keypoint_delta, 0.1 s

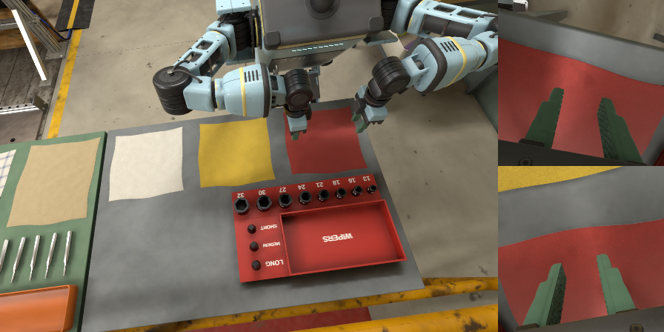R 108 707 442, 7 100 1, -11 -1 99, 33. L 317 707 463, -6 100 -2, 12 -1 -99, 36. Base. Camera 775, -5 91 41, 100 6 0

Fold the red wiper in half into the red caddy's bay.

R499520500500500495501500504 L501522497498500500501500500 B500500500
